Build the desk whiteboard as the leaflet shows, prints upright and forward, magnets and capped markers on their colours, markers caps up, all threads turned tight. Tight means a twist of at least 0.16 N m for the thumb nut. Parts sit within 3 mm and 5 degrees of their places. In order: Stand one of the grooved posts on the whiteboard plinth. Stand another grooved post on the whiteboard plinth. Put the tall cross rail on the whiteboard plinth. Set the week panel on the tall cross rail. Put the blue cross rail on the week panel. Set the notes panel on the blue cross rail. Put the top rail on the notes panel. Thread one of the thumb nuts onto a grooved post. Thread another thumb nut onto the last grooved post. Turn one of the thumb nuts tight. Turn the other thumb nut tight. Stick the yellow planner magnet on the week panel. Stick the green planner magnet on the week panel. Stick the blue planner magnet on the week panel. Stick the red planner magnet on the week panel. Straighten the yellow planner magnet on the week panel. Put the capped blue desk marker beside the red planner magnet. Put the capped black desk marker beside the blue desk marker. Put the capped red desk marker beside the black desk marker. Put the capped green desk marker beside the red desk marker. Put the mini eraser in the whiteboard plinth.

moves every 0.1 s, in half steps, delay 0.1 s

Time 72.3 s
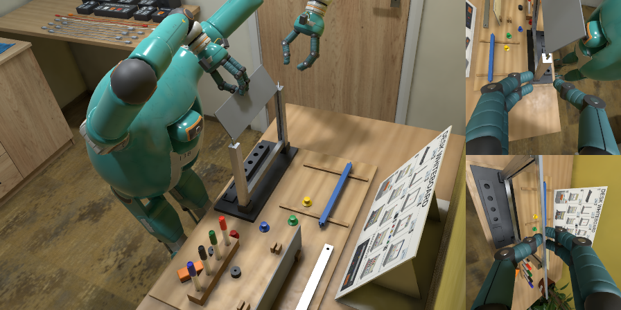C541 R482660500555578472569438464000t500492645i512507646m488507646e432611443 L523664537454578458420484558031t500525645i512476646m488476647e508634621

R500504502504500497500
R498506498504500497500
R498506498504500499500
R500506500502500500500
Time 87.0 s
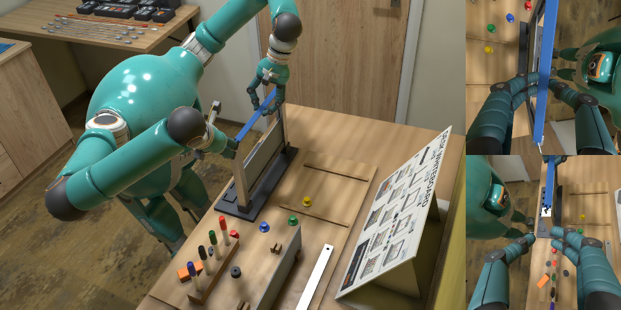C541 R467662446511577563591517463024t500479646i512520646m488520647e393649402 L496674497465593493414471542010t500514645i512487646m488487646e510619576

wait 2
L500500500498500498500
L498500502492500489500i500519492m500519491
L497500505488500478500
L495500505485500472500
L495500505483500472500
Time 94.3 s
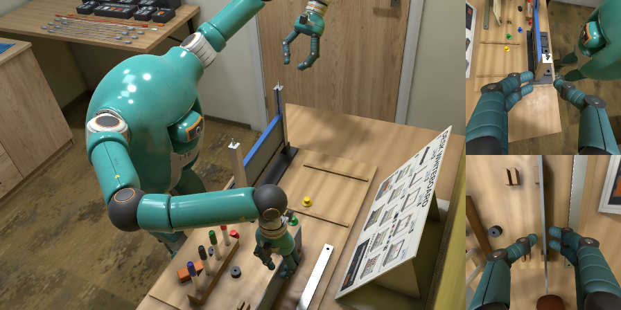C541 R494722400500600502587501451017t500483645i512516647m488516646e420666405 L523664537453578458421484559031t500525645i512476646m488476646e510637621

Rt500505500i500494500
Rt500505500i500494500m500495500
Rt500505500i500494500m500495500
Rt500505500i500494500m500495500
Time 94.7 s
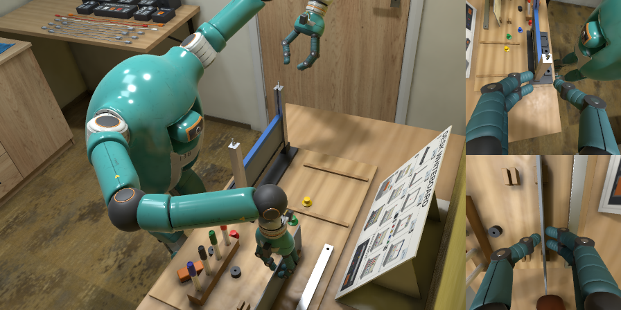C541 R494722400500600502587501451004t500489645i512510647m488511647e420666405 L523664537453578458421484559031t500525645i512476646m488476646e510637621

Rt500499500i500499499m500495500
Rt500505498i500495498m500497499
Rt500515492i500488494m500490495
Rt500524486i500482491m500484491
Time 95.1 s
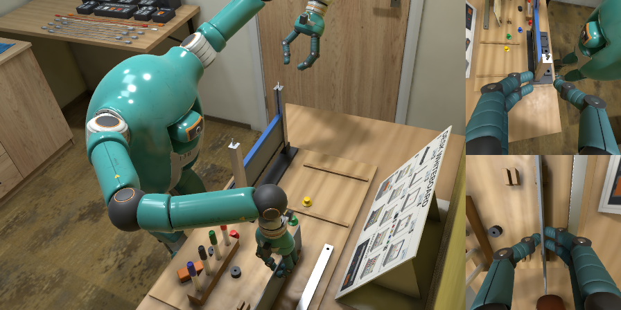C541 R494722400500600502587501451001t500490646i512508647m488508647e420666405 L523664537453578458421484559031t500525645i512476646m488476646e510637621

Rt500525485i500480490m500482490
Ri500480490
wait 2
R500484500
R498464500
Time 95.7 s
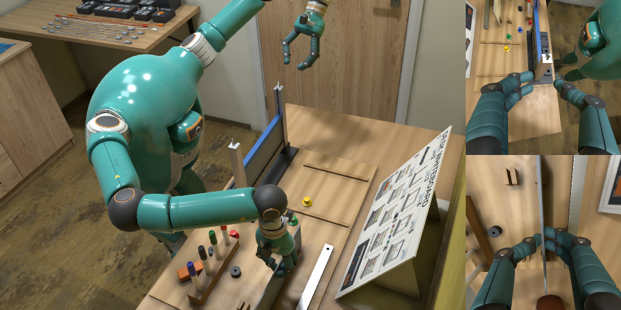C541 R494722400500600502587501451000t500492645i512507646m488507646e420665405 L523664537453578458421484559031t500525645i512476646m488476646e510637621

R499436504e501466504
R500414514500500498500e501456506
R498410537497500496500e495458505
R496418561497500494500e490462504
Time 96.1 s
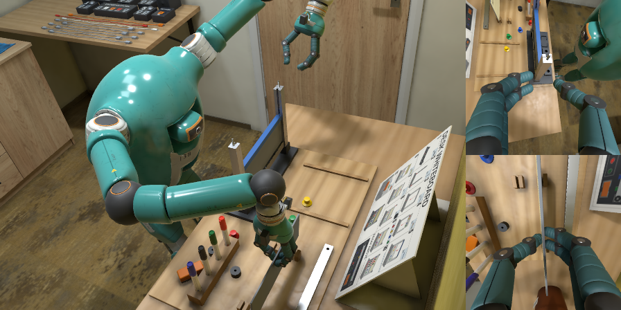C541 R494707402501600501587499450000t500492644i512507646m488507646e419657406 L523664537453578458421484559031t500525645i512476646m488476646e510637621

R496424576497500492500
R496424578494500491500
R495426580494500491500
R495426580496500490500
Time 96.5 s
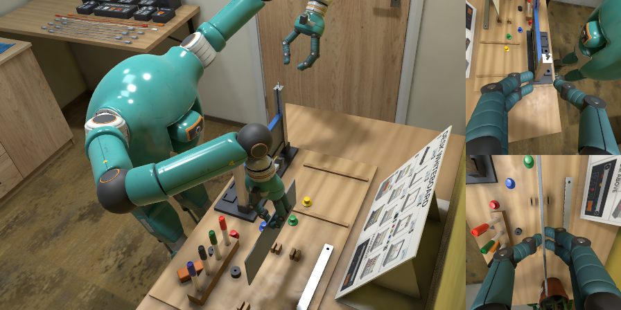C541 R493690418507600497587492451000t500492644i512507646m488507646e418650407 L523664537453578458421484559031t500525645i512476646m488476646e510637621

R495428580496500490500
R495428582496500490500
R495432584494500491500e518458523
R498438587494500489500e521458527 Le498494498
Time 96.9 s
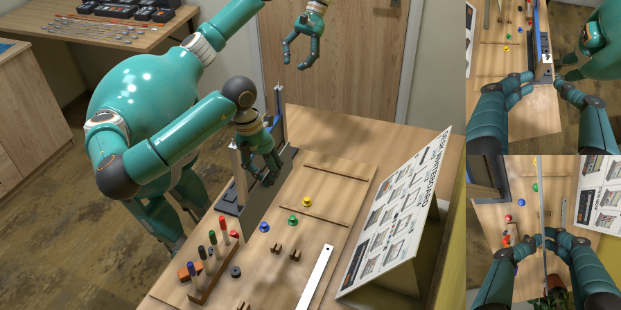C541 R492674436515599493586484451000t500492644i512507646m488507646e421642411 L523664537453578458421484559031t500525645i512476646m488476646e509637621

R501444591494500487500e525462530
R501454595494500487500e530466534
R502454601491498483500e525450543
R503464603491498483500e520442547
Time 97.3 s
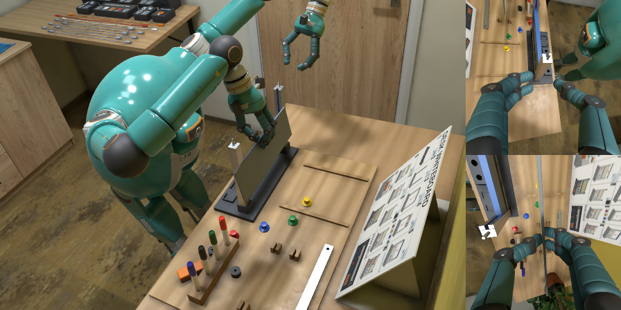C541 R493662457525596487583472453000t500492644i512507646m488507646e427632419 L523664537453578458421484559031t500525645i512476646m488476646e509637621

R504468603491500481500e527450552
R506472602491500481500e534458559
R504476603491500481500
R500476599491500481500
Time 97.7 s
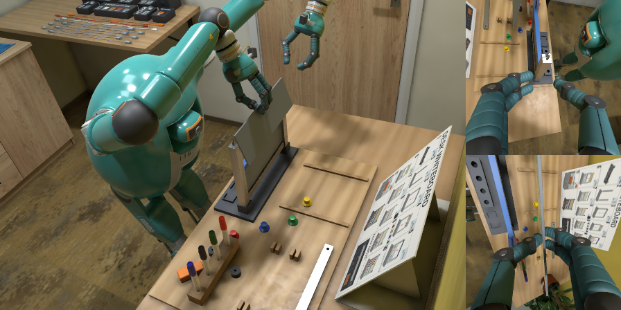C541 R494656480538590480579457456000t500492644i512507646m488507646e434622432 L523664537453578458421484559031t500525645i512476646m488476646e509637621

R483484584493498483500
R466496564494498489500
R460502543497500492500
R462506528497500494500
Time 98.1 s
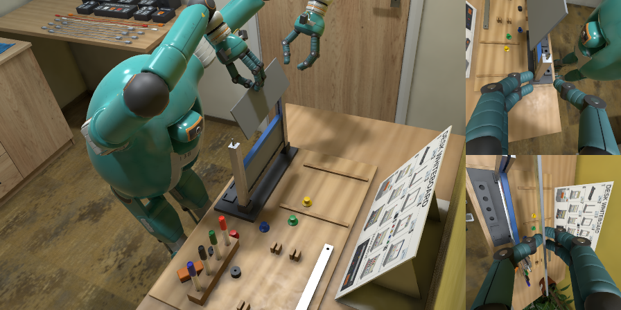C541 R490653496547584474574446459000t500492644i512507646m488507646e437616442 L523664537453578458421484559031t500525645i512476646m488476646e509636621

R470506517499500496500
R481504509500500498500
R490502504t500523487m500481490
hold
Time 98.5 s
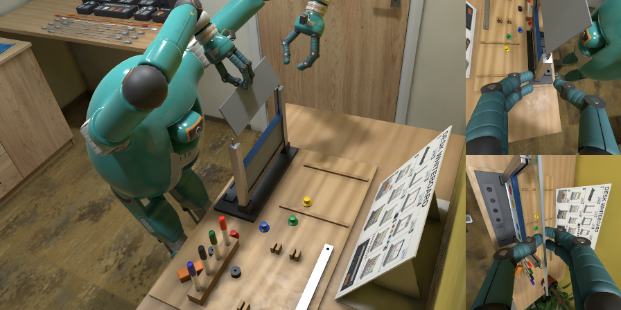C541 R484655500550583473572444459000t500492644i512507647m488507646e436615443 L523664537453578458421484559031t500525645i512476646m488476646e509637621

hold
hold
hold
R497498496
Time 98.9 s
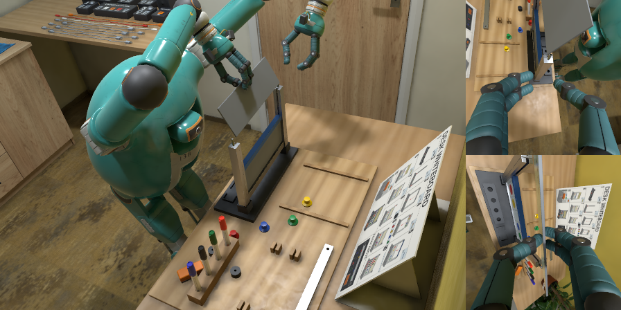C541 R484655500550583473572444459000t500492644i512507647m488507646e436615443 L523664537453578458421484559031t500525645i512476646m488476646e509637621

R495500495
R495504495498500500500
R495506497496500501500
R496508501496500503500
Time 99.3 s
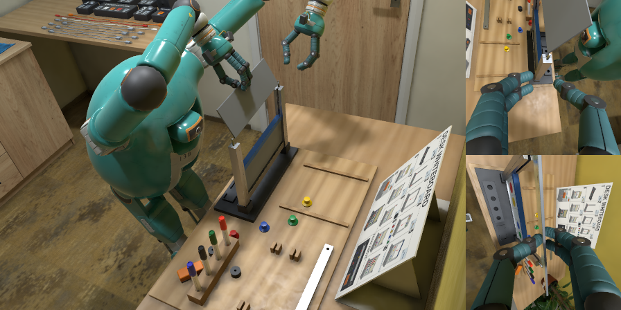C541 R483655499549583472572444460000t500492644i512507647m488507646e436615442 L523664537453578458421484559031t500525645i512476646m488476646e509637621

R496508503496500503500
R496510501
R498510500
R500508502e498496502
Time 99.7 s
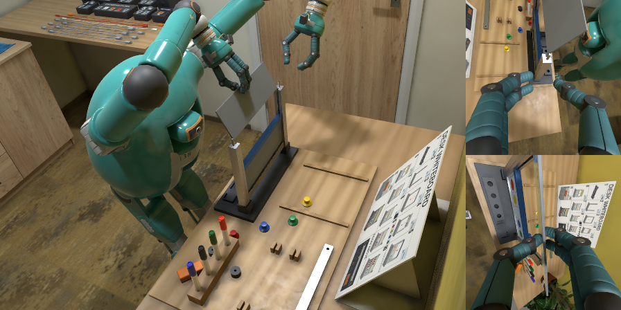C541 R482658499548583471573444461000t500492644i512507647m488507646e437615443 L523664537453578458421484559031t500525645i512476646m488476646e509637621

R501506504
R501504506
R503506504502498500500
R502504500504498497500
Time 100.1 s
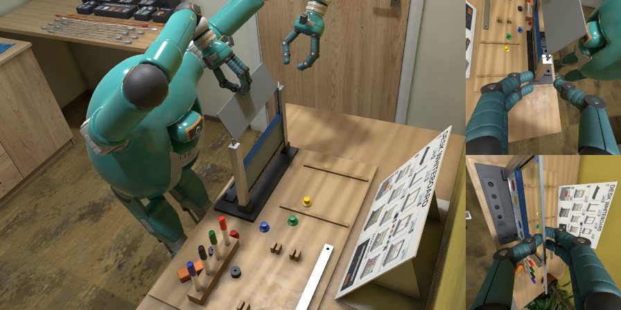C541 R483659500549583472573444461000t500492644i512507647m488507646e437615443 L523664537453578458421484559031t500525645i512476646m488476646e509636621

R499506496504500497500
R498508498
R498508500502500500500
R500496500500500500500
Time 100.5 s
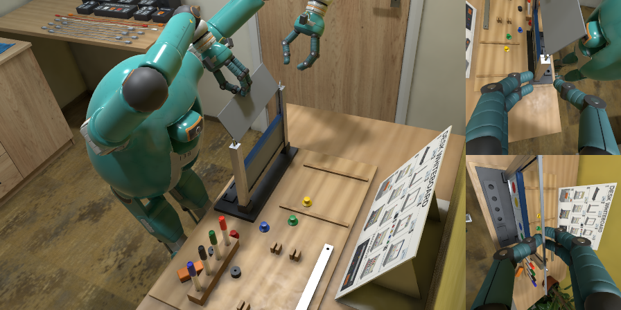C541 R482660499550582474572443460000t500492644i512507647m488507646e436616442 L523664537453578458421484559031t500525645i512476646m488476646e509636621

hold
R502498500
hold
hold
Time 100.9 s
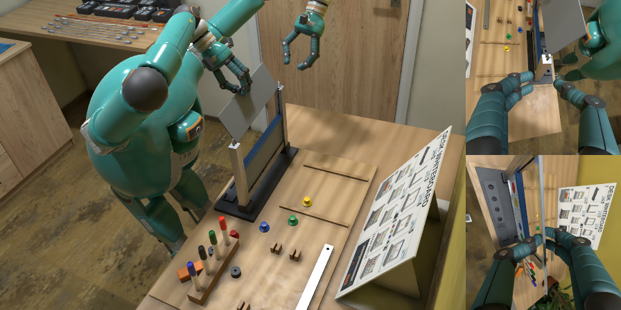C541 R483659499550582473572443460000t500492644i512507647m488507646e436615442 L523664537453578458421484559031t500525645i512476646m488476646e509636621

hold
R507496495508500513500
R516492489514500524500
R522492484515500528500
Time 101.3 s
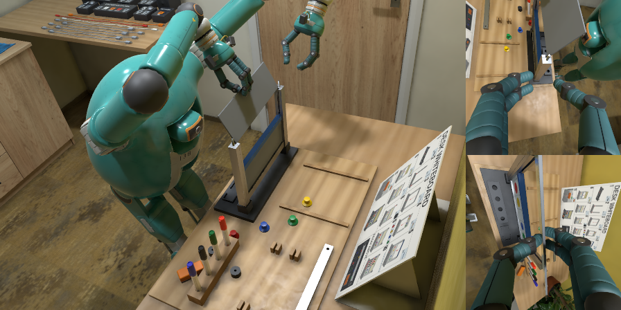C541 R484659498542588478577452457000t500492644i512507647m488507646e437618440 L523664537453578458421484559031t500525645i512476646m488476646e509636621

R522496484515500528500
R522500486515500530500
R520504487515500530500
R518510487514500526500e510512498
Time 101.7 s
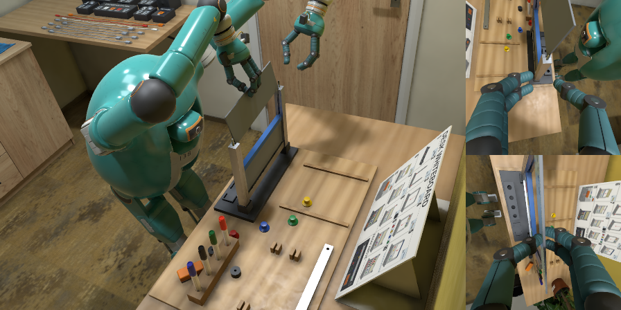C541 R488658496521597490585476453000t500492644i512507647m488507646e441623439 L523664537453578458421484559031t500525645i512476646m488476646e509636621

R517514491511500520500e500500500
R509514494506500511500e500498502
R502512500
R500508502498500500500
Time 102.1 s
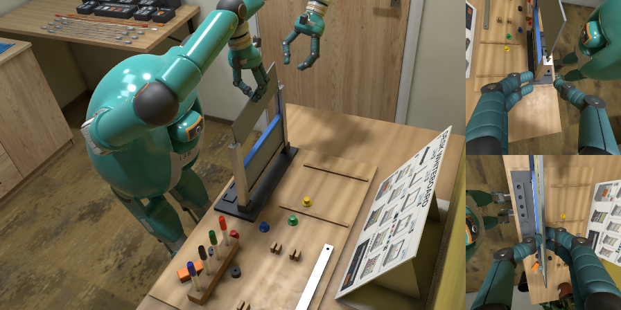C541 R490661494512599496587488452000t500492644i512507646m488507646e441623438 L523664537453578458421484559031t500525645i512476646m488476646e509636621

R500504500t500522488i500479489m500480489
hold
hold
R500494500
R500490500
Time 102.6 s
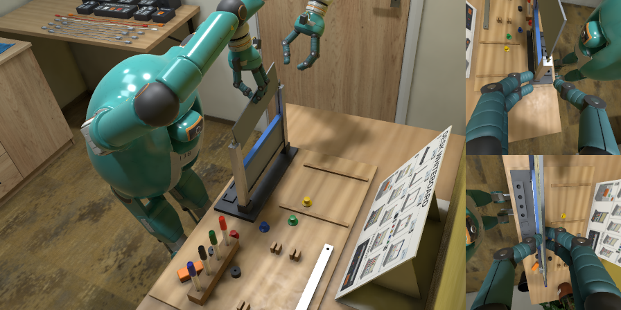C541 R490661494512599495587487452000t500492644i512507646m488507646e441623438 L523664537453578458421484559031t500525645i512476646m488476646e509636621

R500480502
R500472502
R500468500
R498468500
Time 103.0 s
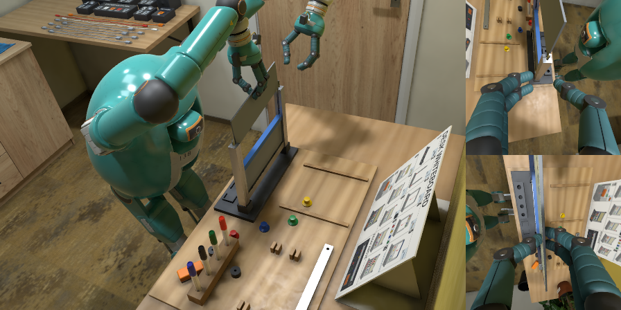C541 R490657494512599495587487452000t500492645i512507646m488507646e441621440 L523664537453578458421484559031t500525645i512476646m488476646e509636621

R496468501497500496500
R494474503492500491500
R489488508485502484500
R484502513480504477500
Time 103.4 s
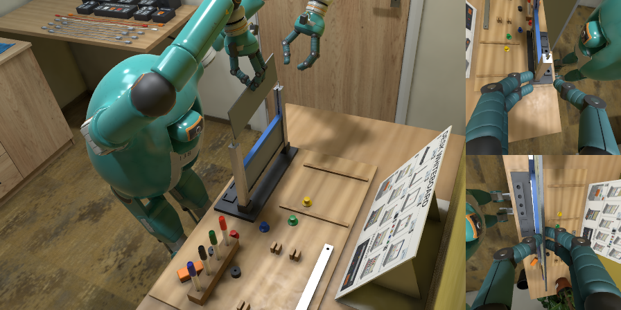C541 R490651495516598491586481452000t500492645i512507646m488507646e439617443 L523664537453578458421484559031t500525645i512476646m488476646e509636621

R482508513477502473500
R482510511475502474500
R482512513475504474500
R482512513478502475500e486472525
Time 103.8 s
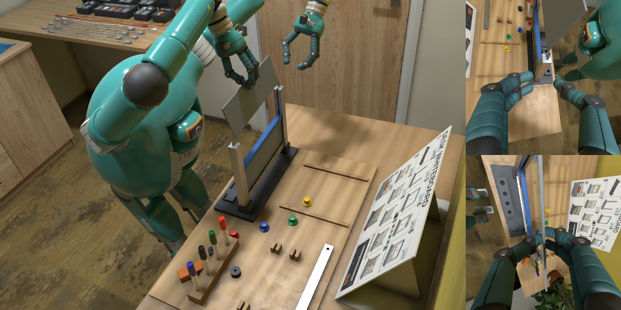C541 R486653497534590473579456456000t500492645i512507646m488507646e436612446 L523664537453578458421484559031t500525645i512476646m488476646e509636621

R484510513480502477500
R484508511480502477500
R487508508485502482500
R493504505491502491500
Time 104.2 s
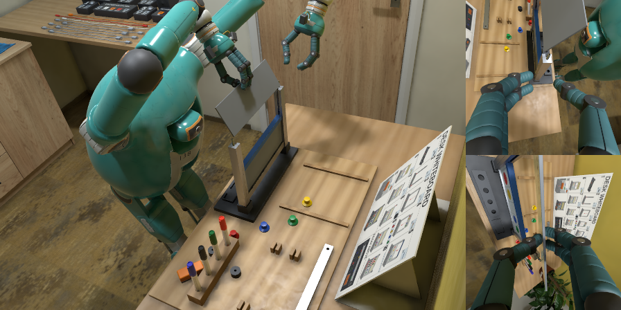C541 R483655499549577459568437464000t500492645i512507646m488507646e434608451 L523664537453578458421484559031t500525645i512476646m488476646e509636621

R498502502495500497500
hold
hold
hold
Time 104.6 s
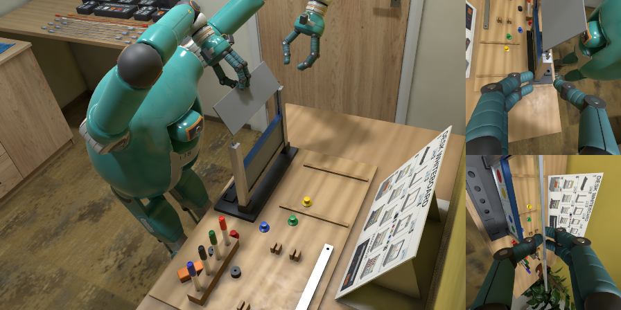C541 R483655499551574456566434465000t500492645i512507646m488507646e434607452 L523664537453578458421484559031t500525645i512476646m488476646e509636621

R498500500
R498502498502498502500
R498506498504496501500
R496508499506496501500
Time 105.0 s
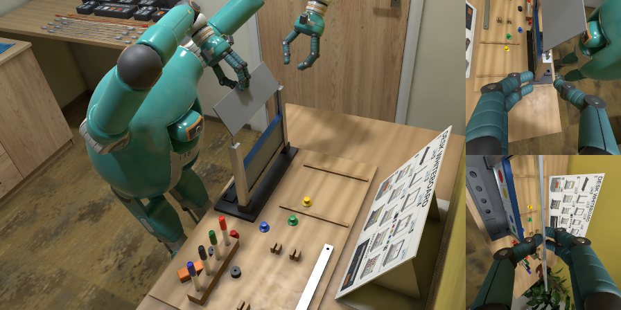C541 R482656499551575458568435465000t500492645i512507646m488507646e434608451 L523664537453578458421484559031t500525645i512476646m488476646e509636621

R496508499504496501500
R498508498502498502500
R500510500502498502500
R500508502
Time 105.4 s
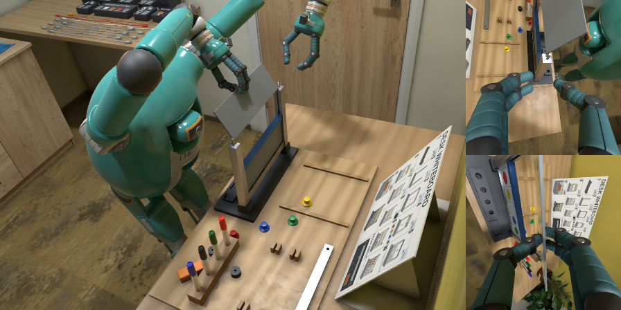C541 R482658499551577462569437465000t500492645i512507646m488507646e434609449 L523664537453578458421484559031t500525645i512476646m488476646e509636621

R503506504
R503504506
R501504504504500497500
R500504500506500497500
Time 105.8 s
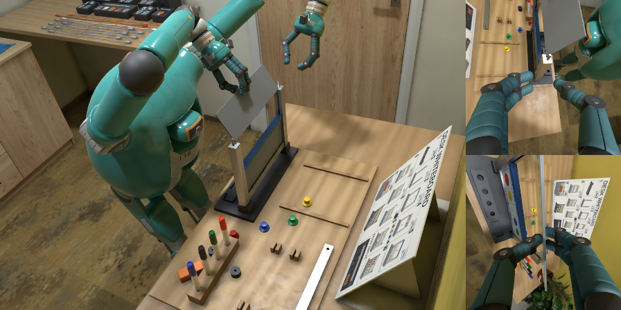C541 R482660500551577463569437464000t500492645i512507646m488507646e435610449 L523664537453578458421484559031t500525645i512476646m488476646e509636621

R499506496504500497500
R498506498
R498506500
R500508500502500500500
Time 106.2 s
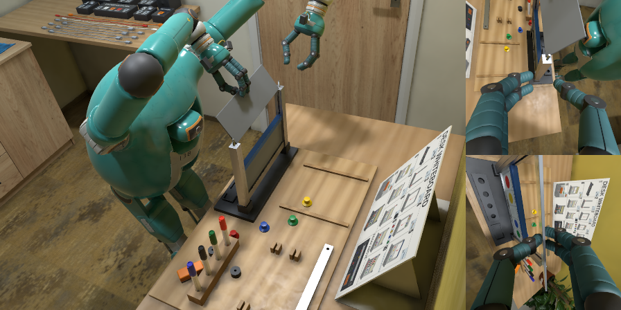C541 R482661500552577464568437463000t500492644i512507646m488507646e435610448 L523664537453578458421484559031t500525645i512476646m488476646e509636621

R500500500500500500500
hold
hold
hold
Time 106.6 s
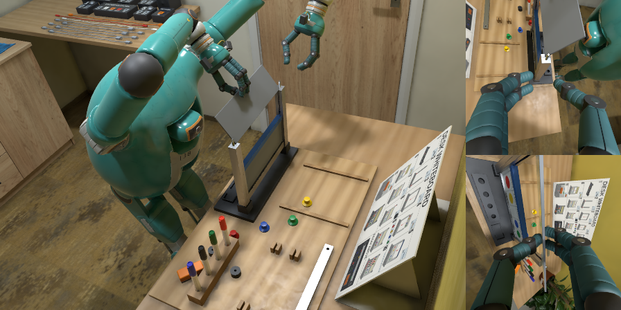C541 R482661500553577464568436463000t500492645i512507646m488507646e435610448 L523664537453578458421484559031t500525645i512476646m488476646e509636621

hold
hold
R511494494508500513500
R520488487517500528500
R525490482520500533500
